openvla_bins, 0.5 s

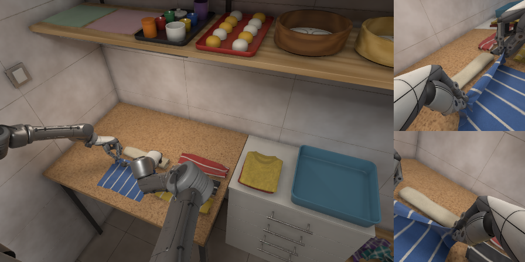R -215 172 1174, -7 58 81, 31 -76 57, 0, tips 17 45 135, 26 55 136, 5 51 135, -11 47 60. L -414 135 1244, 22 85 48, -73 47 -49, 0, tips 18 -46 134, 28 -54 136, 7 -58 133, -11 -47 60. Base. Camera 1806, -5 -72 -69

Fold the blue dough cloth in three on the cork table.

119 153 122 153 133 121 0 128 128 128 128 128 128 128 128 128 128 128 128 120 147 119 128 128 128 0 128 128 128 128 128 128 128 128 128 128 128 128 128 128 128
